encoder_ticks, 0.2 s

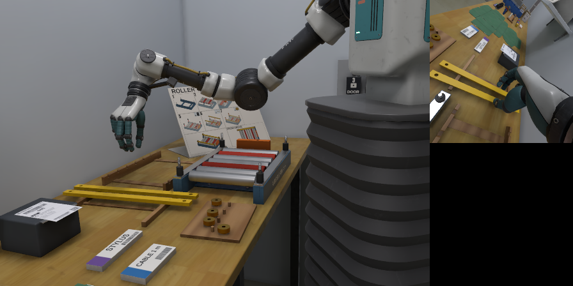R joints 35 33 76 62 -91 -55, 537 -377 150, 1 2 -100, 59 81 2, 29, tips 15 25 125, 24 69 125, 6 69 125, -10 40 66, -21 39 59. Torso joints 409. Base. Camera 534 665 380, -21 -95 -22, -97 22 -4
2441,2424,2910,2758,1009,1421,29,15,25,125,24,69,125,6,69,125,-10,40,66,-21,39,59,409,0,0,2048

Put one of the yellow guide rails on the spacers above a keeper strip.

2439,2427,2911,2761,1010,1420,29,15,25,125,24,69,125,6,69,125,-10,40,66,-21,40,59,409,1,3,2090
